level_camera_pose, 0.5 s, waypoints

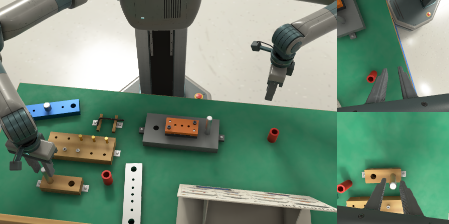R -383 1154 563, 0 100 0, -96 0 28, 36. L 345 1129 841, 0 100 0, 28 0 96, 28. Base. Camera 2117, 0 83 56, 100 0 0
R404788391500600500404500528036 L586782460500600500528500596028 B500500500

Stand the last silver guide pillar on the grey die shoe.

R404792391501600500404501529000 L586782460501600500528500596027
